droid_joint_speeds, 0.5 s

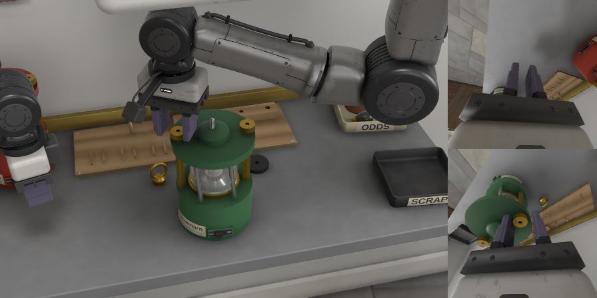R joints 3 6 -69 110 4 -105 100, 178 62 203, 1 0 -100, 49 87 0, 35. L joints 11 62 -84 119 18 -60 0, 151 290 131, 1 0 -100, 98 21 1, 16. Torso joints 644. Base. Camera -558 140 786, 74 -16 -65, -21 -98 0

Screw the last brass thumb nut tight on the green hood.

[0.57, 0.11, -0.57, 0.00, 0.53, 0.16, -1.52, 0.63, 0.00, 0.00, 0.00, 0.00, 0.00, 0.00, 0.00, 0.82, 0.000, 0.000, 0.000, 0.000]
